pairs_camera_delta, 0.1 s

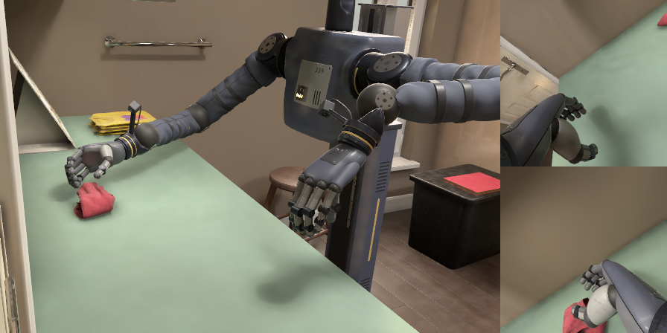R -377 15 1111, 1 57 -82, -100 -5 -4, 39, tips 15 18 124, 21 75 125, 4 70 127, -14 73 123, -29 74 111. L 112 91 832, -6 94 33, 79 -15 59, 60, tips 15 -9 124, 21 -84 125, 4 -84 125, -13 -84 121, -28 -87 109. Base. Camera 639, 6 -94 -33

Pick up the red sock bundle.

R: grip=+11 thumb thumb_x=+0 thumb_y=-4 thumb_z=+0 index index_x=+0 index_y=+5 index_z=+0 middle middle_x=+0 middle_y=+9 middle_z=-1 ring ring_x=+1 ring_y=+6 ring_z=-1 little little_x=+1 little_y=+7 little_z=-1 | L: position x=+0 y=+0 z=+0 grip=+1 thumb thumb_x=+0 thumb_y=+0 thumb_z=+0 middle middle_x=+0 middle_y=+0 middle_z=+0 ring ring_x=+0 ring_y=+0 ring_z=+0 little little_x=+0 little_y=+0 little_z=+0 | base forward=+0 left=+0 turn_left=+0.0
